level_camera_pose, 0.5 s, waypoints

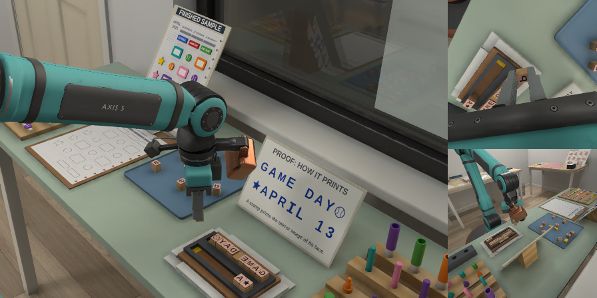R -40 708 915, 0 100 1, -9 -1 100, 19. Camera 1536, 1 53 85, 100 -2 0
R490677479500600501491499600019

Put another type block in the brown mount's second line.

R505680452500600499567500574000
